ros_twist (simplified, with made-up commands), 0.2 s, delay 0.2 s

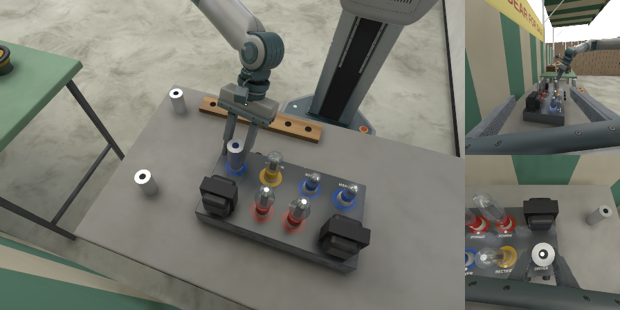R 724 -202 127, 41 -4 -91, -8 -100 0, 41. L 660 340 253, 32 -94 -7, -94 -33 11, 128. Base. Camera 1045 -39 701, -47 -25 -85, -44 90 -2

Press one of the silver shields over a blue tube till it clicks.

right_twist: {linear: {x: 0.000, y: 0.000, z: -0.003}, angular: {x: 0.00, y: 0.00, z: 0.00}}
right_gripper: {position: 0.031}
left_twist: {linear: {x: 0.000, y: 0.000, z: 0.000}, angular: {x: 0.00, y: 0.00, z: 0.00}}
left_gripper: {position: 0.128}
cmd_vel: {linear: {x: 0.000, y: 0.000}, angular: {z: 0.00}}
